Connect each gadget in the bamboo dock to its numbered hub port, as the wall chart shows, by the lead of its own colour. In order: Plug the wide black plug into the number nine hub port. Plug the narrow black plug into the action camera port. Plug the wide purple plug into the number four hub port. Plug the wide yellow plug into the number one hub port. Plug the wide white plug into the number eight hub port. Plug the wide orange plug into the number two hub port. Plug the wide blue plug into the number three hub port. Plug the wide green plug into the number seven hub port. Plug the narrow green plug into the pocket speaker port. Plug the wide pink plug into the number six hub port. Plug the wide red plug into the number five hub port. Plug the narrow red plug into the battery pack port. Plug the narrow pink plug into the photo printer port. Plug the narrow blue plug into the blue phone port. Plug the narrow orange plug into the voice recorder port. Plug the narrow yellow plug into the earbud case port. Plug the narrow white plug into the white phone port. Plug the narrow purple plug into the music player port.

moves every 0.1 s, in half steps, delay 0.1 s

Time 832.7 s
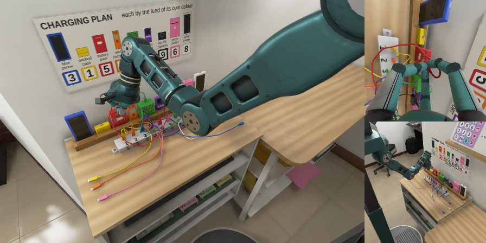C542 R446609391453579539482448584003t500496647i512507651m490506651e517574340

R480514534530482465500
R479516532525486469500i474485481
R479516530518488475500m526485481
R484514525510490481500
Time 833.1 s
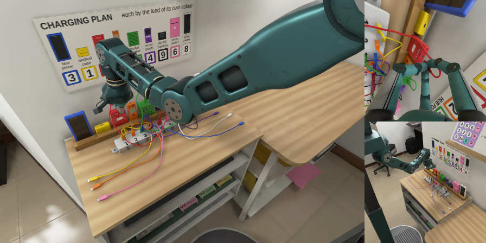C542 R441612399466580550458439568003t500497647i512507651m490506651e506567342

R490510517505494488500
R494506510
R499502502
hold
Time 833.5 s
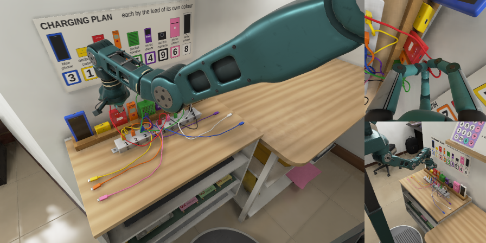C542 R439614402470580552451440564003t500497647i512507651m490506651e501560344

hold
hold
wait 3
R500504500
R500510500500500502500
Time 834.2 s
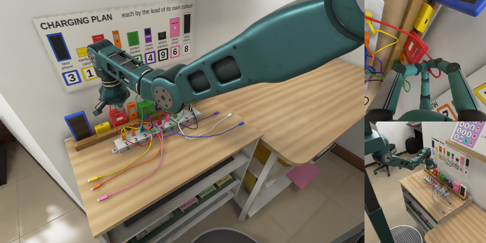C542 R439614402470580552451440564003t500497647i512507651m490506651e501561344

R500510500
R502510500
R500508500
R500506500
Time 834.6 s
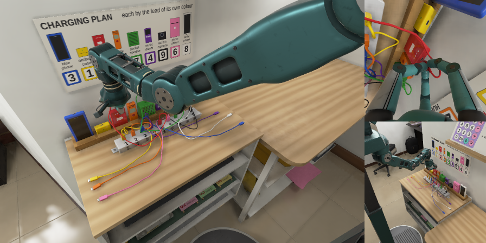C542 R439617402470580552452440564003t500497647i512507651m490506651e501561344

R500506500
R500508500
R500508500
R500508500
